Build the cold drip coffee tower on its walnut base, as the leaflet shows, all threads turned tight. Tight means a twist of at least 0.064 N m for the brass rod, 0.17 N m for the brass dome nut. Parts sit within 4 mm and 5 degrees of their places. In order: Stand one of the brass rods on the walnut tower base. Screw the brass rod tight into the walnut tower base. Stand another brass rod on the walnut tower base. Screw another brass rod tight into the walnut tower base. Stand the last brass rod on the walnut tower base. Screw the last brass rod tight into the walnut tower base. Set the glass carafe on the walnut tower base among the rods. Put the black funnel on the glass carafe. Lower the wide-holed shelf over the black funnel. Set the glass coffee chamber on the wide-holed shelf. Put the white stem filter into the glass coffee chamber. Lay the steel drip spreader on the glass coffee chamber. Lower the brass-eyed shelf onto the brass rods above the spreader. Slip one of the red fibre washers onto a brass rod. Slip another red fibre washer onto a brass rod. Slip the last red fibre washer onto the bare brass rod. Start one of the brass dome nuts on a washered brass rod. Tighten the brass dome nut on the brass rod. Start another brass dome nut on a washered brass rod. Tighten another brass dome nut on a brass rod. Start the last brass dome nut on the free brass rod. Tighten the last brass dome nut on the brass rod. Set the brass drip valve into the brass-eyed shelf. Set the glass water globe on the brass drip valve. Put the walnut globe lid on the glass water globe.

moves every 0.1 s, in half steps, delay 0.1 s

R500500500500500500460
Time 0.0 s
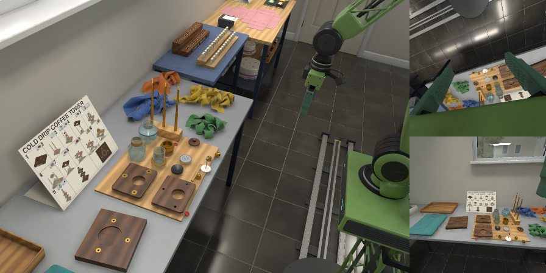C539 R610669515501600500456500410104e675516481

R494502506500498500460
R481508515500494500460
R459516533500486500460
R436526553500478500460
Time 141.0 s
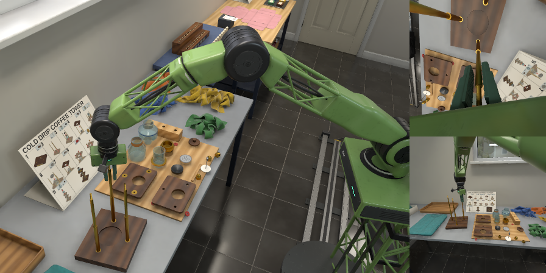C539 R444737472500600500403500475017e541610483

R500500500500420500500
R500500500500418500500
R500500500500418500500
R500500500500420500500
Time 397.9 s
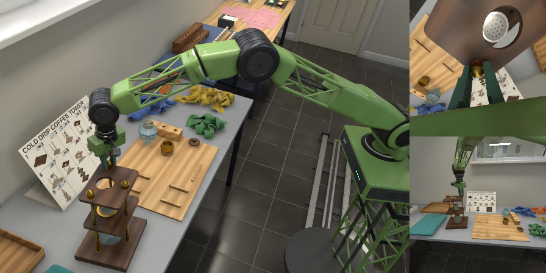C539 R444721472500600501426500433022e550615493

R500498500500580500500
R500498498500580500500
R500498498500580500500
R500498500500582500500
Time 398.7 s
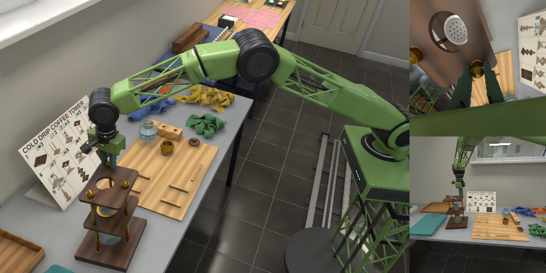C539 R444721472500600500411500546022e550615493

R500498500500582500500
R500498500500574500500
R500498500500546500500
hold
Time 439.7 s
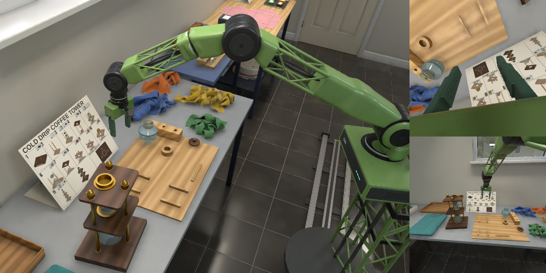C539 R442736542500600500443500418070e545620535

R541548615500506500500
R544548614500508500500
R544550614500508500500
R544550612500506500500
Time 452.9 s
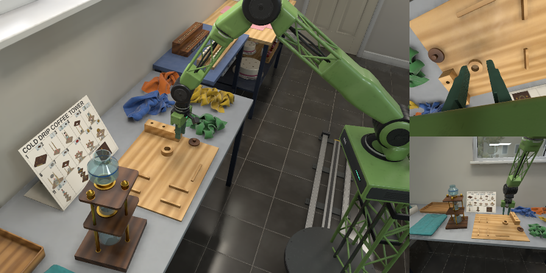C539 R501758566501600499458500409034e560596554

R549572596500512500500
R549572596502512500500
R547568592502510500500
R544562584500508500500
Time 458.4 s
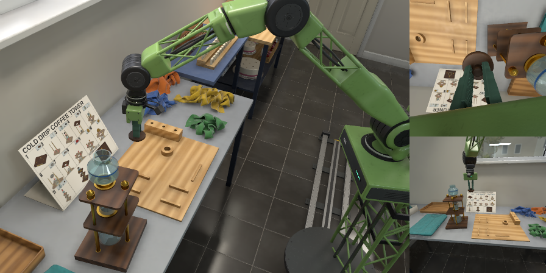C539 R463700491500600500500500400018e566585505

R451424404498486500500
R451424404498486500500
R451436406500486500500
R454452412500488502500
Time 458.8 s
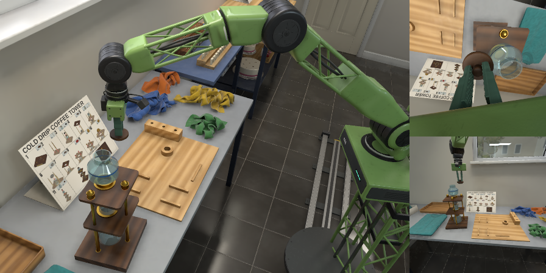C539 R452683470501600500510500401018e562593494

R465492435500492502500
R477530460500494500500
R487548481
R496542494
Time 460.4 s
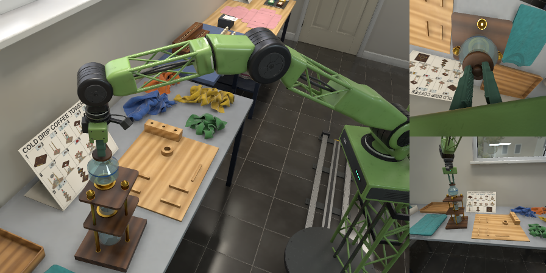C539 R444691454500600502518502402018e554610484

hold
R500500500
R500500500500500498510
hold
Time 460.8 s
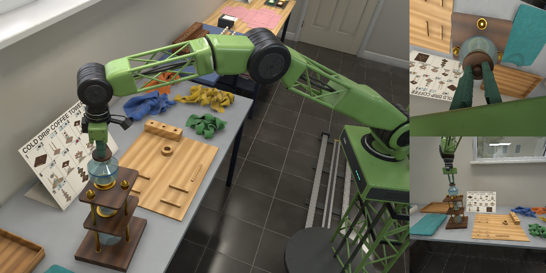C539 R444691454500600502518502402018e554610484

R500500500500500500500
hold
R500500500
hold
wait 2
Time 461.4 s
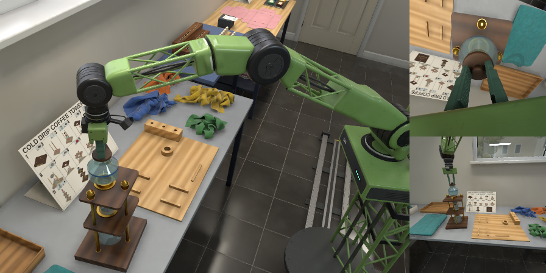C539 R444691454501600502518502402028e554611484

R500486500
R500468500
R502448500
R508442503
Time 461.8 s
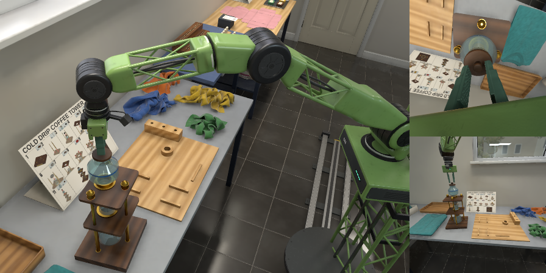C539 R444687454501600502518502402028e554610484

R527450508
R549464514500500500540
R573474520500500500540
R589484523500500500540
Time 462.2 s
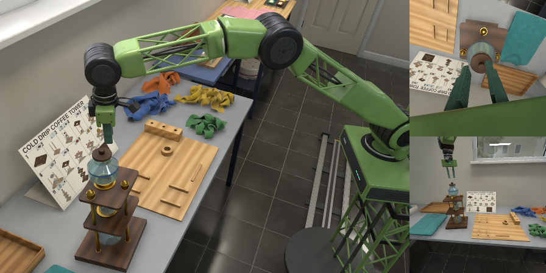C539 R450678456500600502518502402029e560599485

R594486525500500500540
R590488525500500500529
R571492519
R545494513
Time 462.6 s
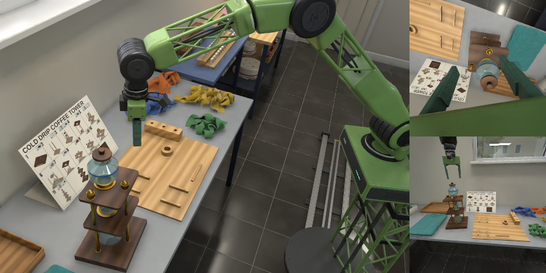C539 R471674462500600502518502402080e576577490

R520498505
hold
hold
R500500500
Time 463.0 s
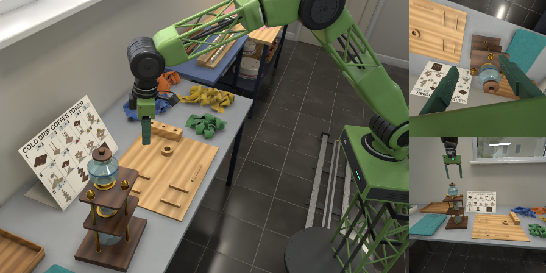C539 R475674463500600502518502402080e580571491

hold
hold
hold
hold
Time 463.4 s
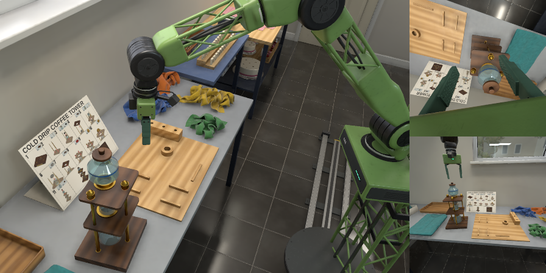C539 R475674463500600502518502402080e580571491

hold
hold
hold
hold
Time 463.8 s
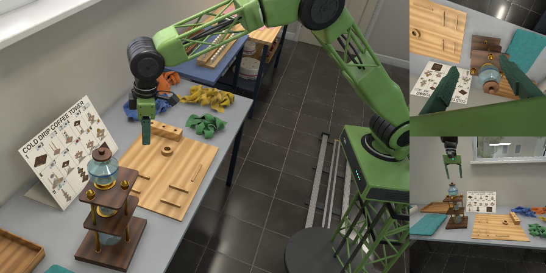C539 R475674463500600502518502402080e580571491

done
